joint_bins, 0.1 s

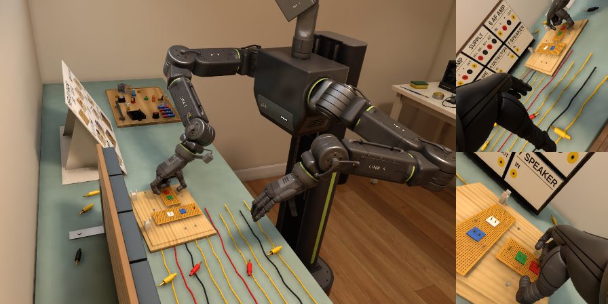R joints 96 5 -116 94 51 -67 109, 534 70 29, 5 8 -100, 100 -6 4, 32, tips 13 9 91, 13 70 92, 5 37 62, -9 35 53, -18 33 48. L joints 129 109 -123 131 83 -63 1, 378 362 116, 0 0 -100, -91 42 0, 81, tips 13 10 103, 18 -89 104, 3 -90 105, -11 -90 102, -24 -88 86. Torso joints 644. Base. Camera 883 915 679, -47 -74 -48, -86 50 8

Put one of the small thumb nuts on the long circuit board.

133 130 133 130 135 125 123 101 128 128 128 128 128 128 128 128 128 128 128 129 127 128 129 128 128 128 128 128 128 128 255 128 128 128 128 128 128 128 128 128 128 128 128 128 128 128 128 128 128 128
